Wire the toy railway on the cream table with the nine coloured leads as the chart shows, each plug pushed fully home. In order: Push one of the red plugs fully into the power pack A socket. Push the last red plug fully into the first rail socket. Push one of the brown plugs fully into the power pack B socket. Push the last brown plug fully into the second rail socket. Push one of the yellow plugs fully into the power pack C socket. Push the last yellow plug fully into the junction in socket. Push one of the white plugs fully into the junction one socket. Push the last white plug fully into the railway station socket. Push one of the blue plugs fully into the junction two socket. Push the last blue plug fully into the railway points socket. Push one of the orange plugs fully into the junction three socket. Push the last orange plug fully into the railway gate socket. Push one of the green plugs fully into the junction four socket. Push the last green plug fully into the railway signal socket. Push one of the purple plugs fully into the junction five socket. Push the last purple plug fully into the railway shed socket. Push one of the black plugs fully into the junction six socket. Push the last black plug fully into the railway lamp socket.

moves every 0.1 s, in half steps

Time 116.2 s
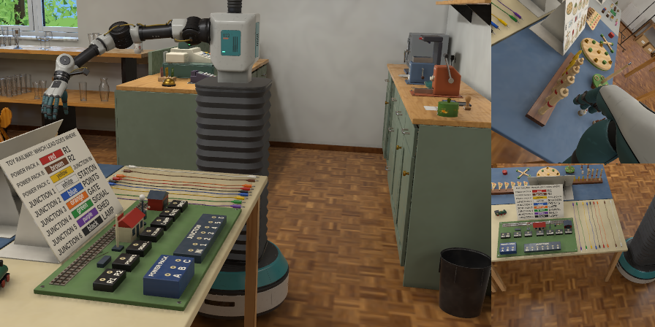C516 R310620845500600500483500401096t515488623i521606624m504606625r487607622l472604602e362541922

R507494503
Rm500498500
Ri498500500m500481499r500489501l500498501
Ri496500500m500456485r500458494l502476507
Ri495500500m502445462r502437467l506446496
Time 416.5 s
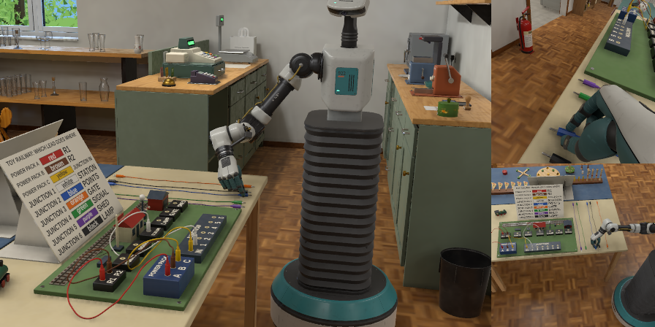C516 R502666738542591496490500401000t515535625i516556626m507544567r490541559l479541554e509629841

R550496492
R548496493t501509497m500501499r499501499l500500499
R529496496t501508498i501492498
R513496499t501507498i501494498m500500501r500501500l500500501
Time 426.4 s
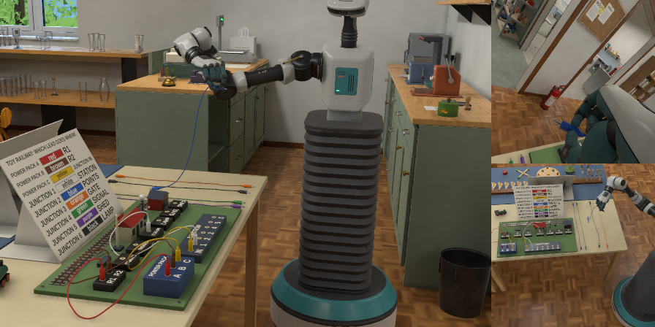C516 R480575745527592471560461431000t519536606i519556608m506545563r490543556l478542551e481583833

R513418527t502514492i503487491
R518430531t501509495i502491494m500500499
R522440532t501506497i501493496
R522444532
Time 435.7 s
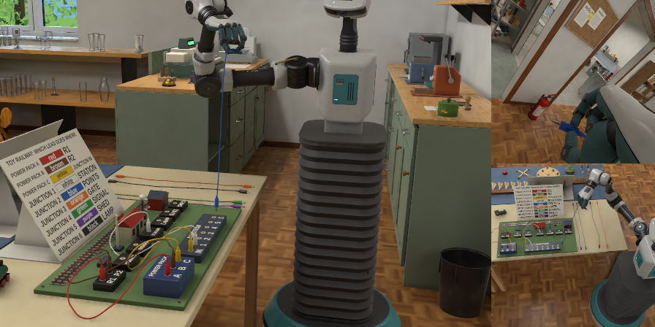C516 R494543701526592471560461430001t519535606i520556607m506545563r490543556l478542551e468572775

hold
hold
hold
hold
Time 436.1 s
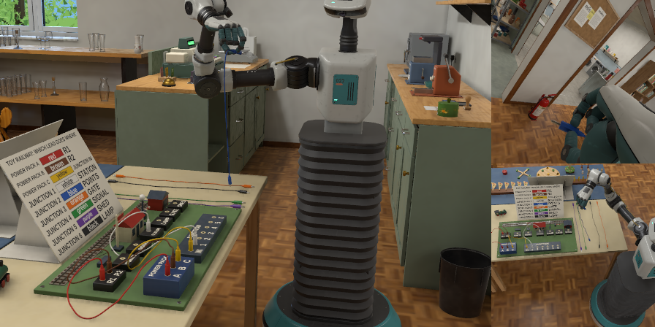C516 R494543700526592471560461430001t519535606i520556607m506545563r490543556l478542551e468573775

hold
hold
hold
hold
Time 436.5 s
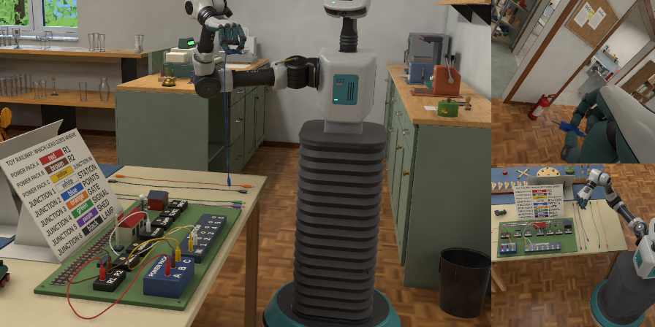C516 R494543700526592471560461430001t519535606i520556607m506545563r490543556l478542551e468573775

Rt502507497
hold
hold
hold
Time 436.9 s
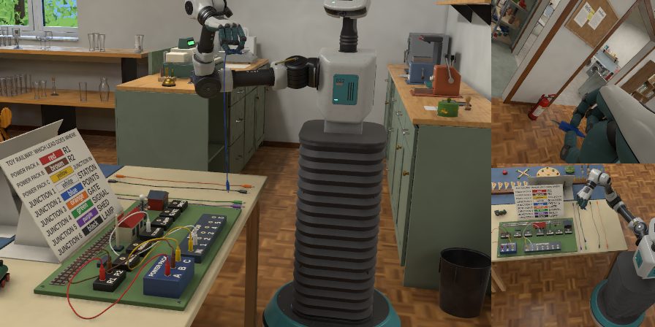C516 R494543700526592471560461430001t520535606i520556607m506545563r490543556l478542551e468573775

hold
hold
hold
hold
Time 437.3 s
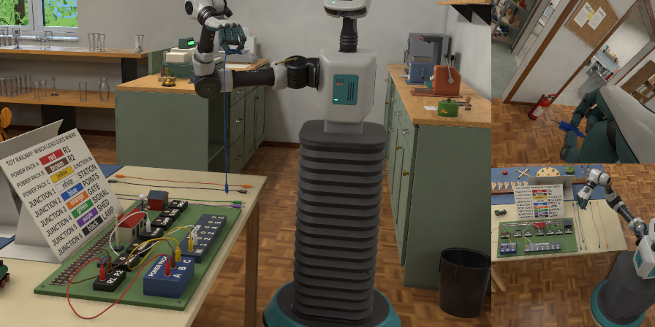C516 R494543700526592471560461430001t520535606i520556607m506545563r490543556l478542551e468573775

hold
hold
hold
hold
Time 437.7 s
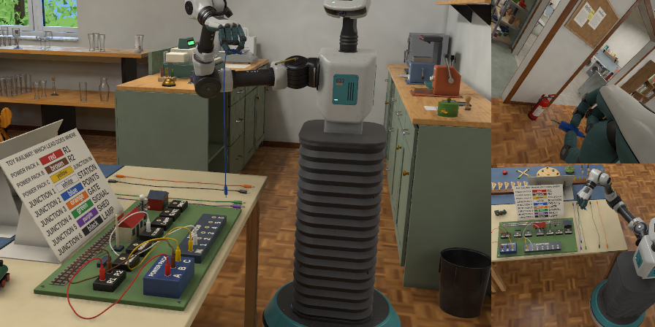C516 R494543700526592471560461430001t520535606i520556607m506545563r490543556l478542551e468573775

hold
hold
hold
hold
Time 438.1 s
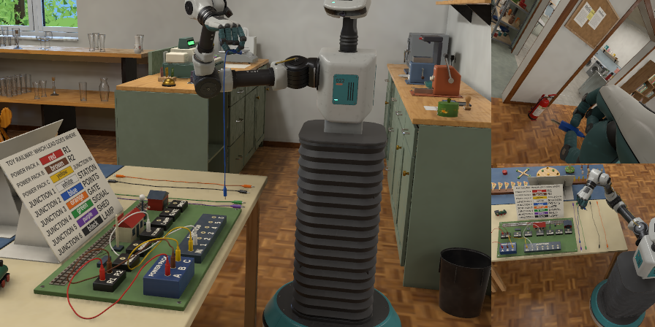C516 R494543700526592471560461430001t520535606i520556607m506545563r490543556l478542551e468573775

hold
hold
hold
hold
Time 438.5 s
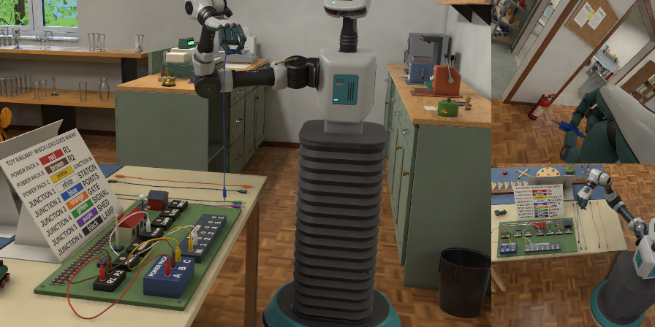C516 R494543700526592471560461430001t520535606i520556607m506545563r490543556l478542551e468573775

hold
hold
hold
hold
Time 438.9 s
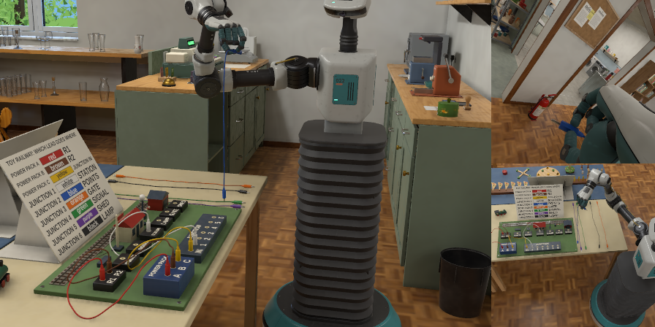C516 R494543700526592471560461430001t520535606i520556607m506545563r490543556l478542551e468573775

hold
hold
hold
hold
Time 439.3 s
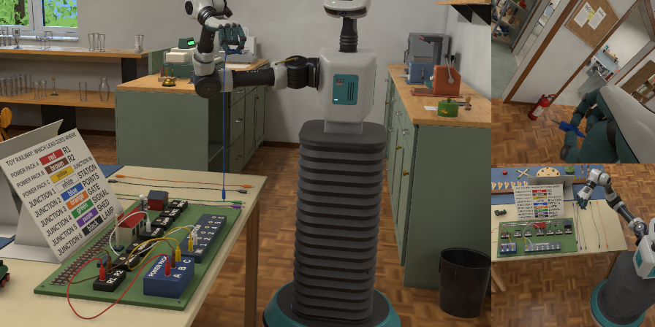C516 R494543700526592471560461430001t520535606i520556607m506545563r490543556l478542551e468573775

hold
hold
hold
hold
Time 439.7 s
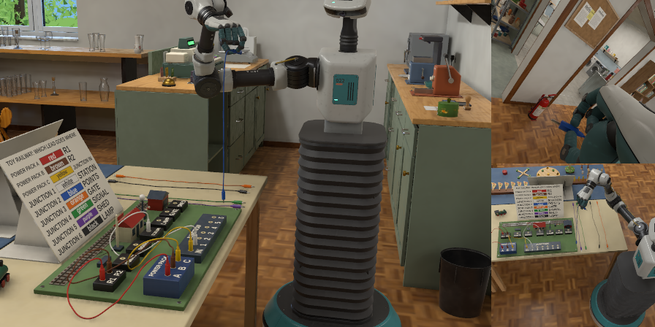C516 R494543700526592471560461430001t520535606i520556607m506545563r490543556l478542551e468573775

hold
hold
hold
hold
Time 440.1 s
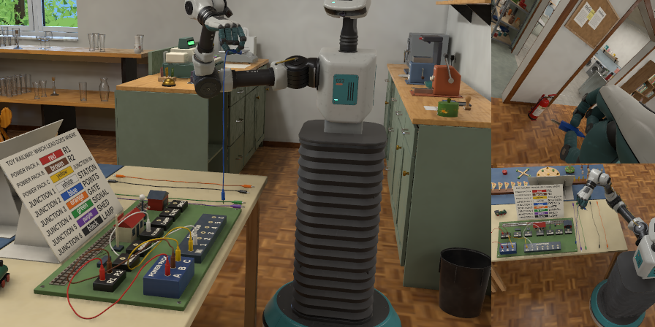C516 R494543700526592471560461430001t520535606i520556607m506545563r490543556l478542551e468573775

hold
hold
hold
hold
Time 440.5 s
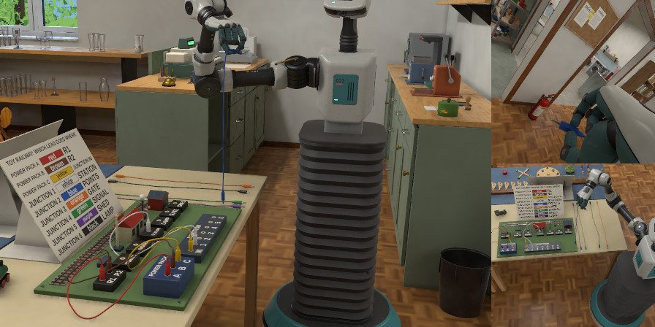C516 R494543700526592471560461430001t520535606i520556607m506545563r490543556l478542551e468573775

hold
hold
hold
hold
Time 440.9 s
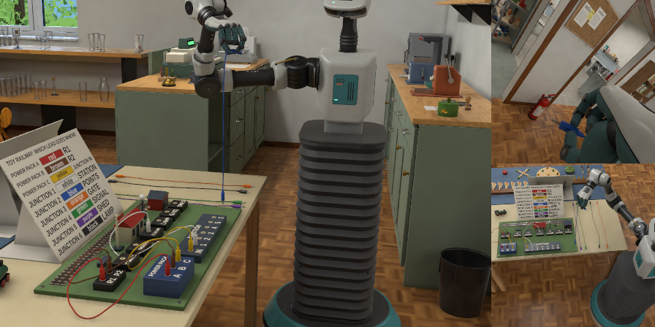C516 R494543700526592471560461430001t520535606i520556607m506545563r490543556l478542551e468573775

hold
hold
hold
hold
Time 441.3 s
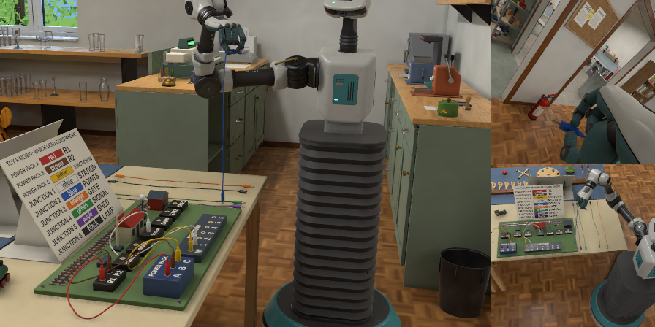C516 R494543700526592471560461430001t520535606i520556607m506545563r490543556l478542551e468573775

hold
hold
hold
hold
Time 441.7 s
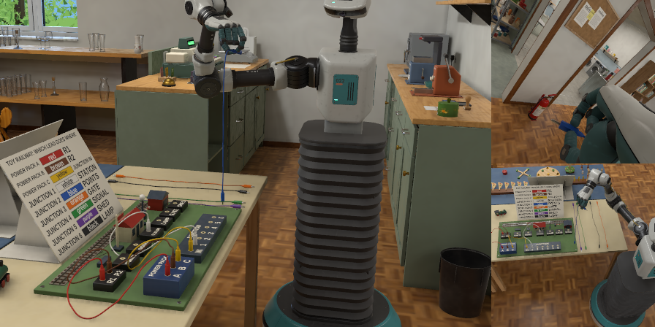C516 R494543700526592471560461430001t520535606i520556607m506545563r490543556l478542551e468573775

hold
hold
R487504489499502504500
R468514473497504507500
R448526456498506512500
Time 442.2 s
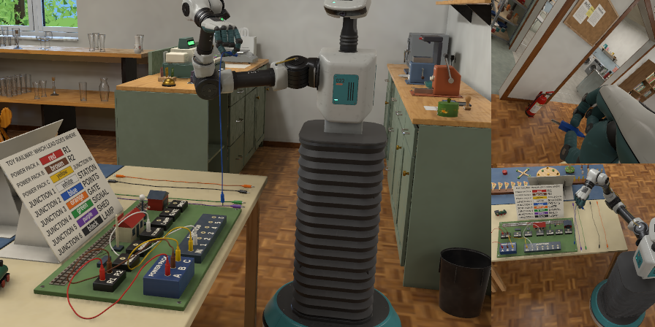C516 R491545698524592470560461430001t520535606i520556607m506545563r490543556l478542551e468574773

R438536448495506518500
R446552451493510525500t501508496
R456566457492514531500t502510495i501491494
R467576468491516535500t502512494i501489493
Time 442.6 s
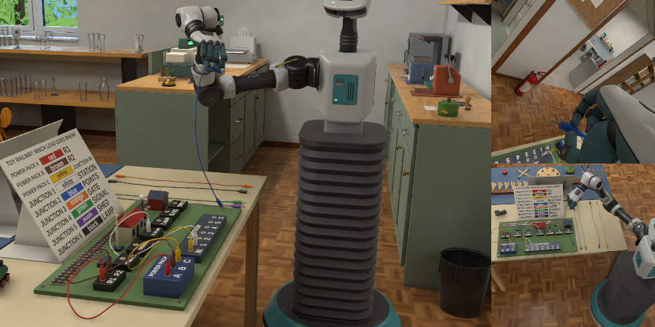C516 R479556687508593465561468427001t520535606i520556607m506545563r490543556l478542551e470579768

R472574472490516537500t502513493i501488492
R474576473490516537500t502515492i501486491
R475578469490514537500t502516491i501484489
R476578467490514537500i502485490
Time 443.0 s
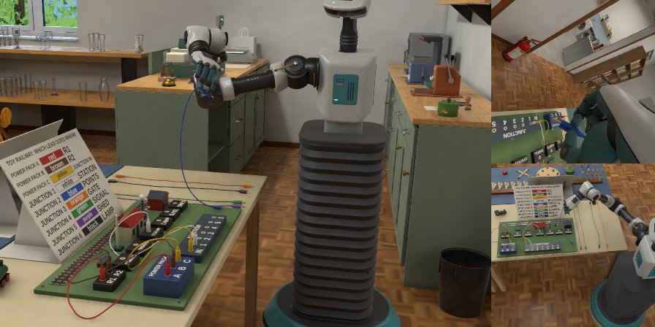C516 R471572681481590460560478423000t520536606i519556607m506545563r490543556l478542551e469583779

R478580462490514537500
R483582450491514535500
R485584439491514533500
R491584428493514529500
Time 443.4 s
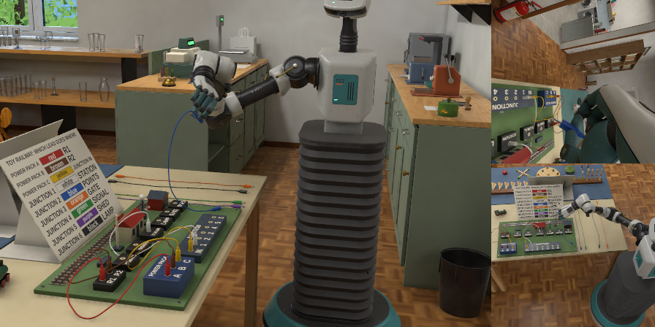C516 R465591670453578458556488418000t520536606i519556607m506545563r490543556l478542551e476600773

R497578424494512526500
R503570420493510523500
R504568418494510521500
R505570414494510521500
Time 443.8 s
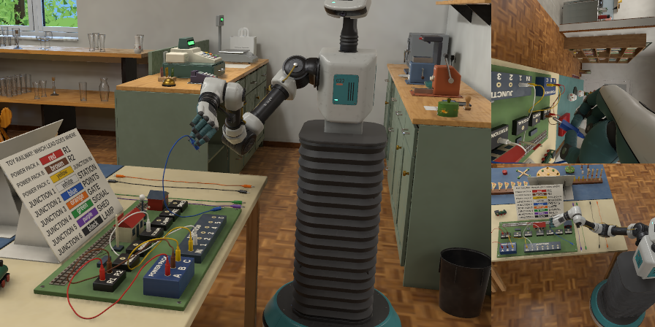C516 R464604655441569458551492415000t520536606i519556607m506545563r490543556l478542551e498620753

R506570412496510522500
R507572410495510524500
R508568413493510523500
R508570413494508521500
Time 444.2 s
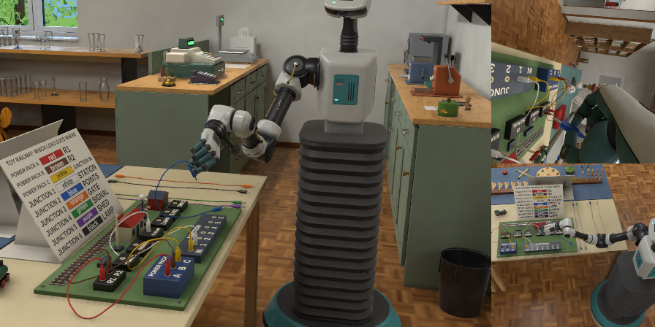C516 R464621635427556461545497411000t520536606i519556607m506545563r490543556l478542551e516624741

R506572412494508521500
R509574420495508519500
R515576433494506515500
R522578455496502511500
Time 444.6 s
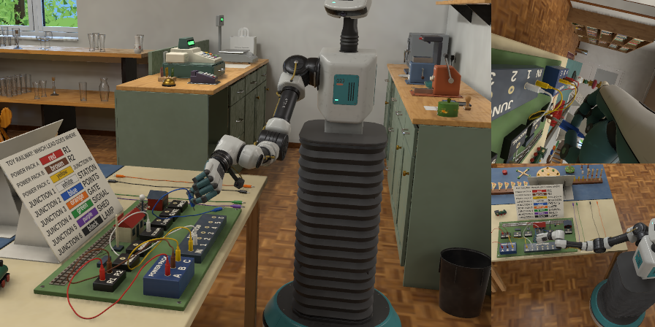C516 R465637620419546464541501409000t520536606i519556607m506545563r490543556l478542551e526620731

R525580475
R521572491497500501500
R511556498t501513494i503487492
R506530502t500508497i502491495m500500499r500501499
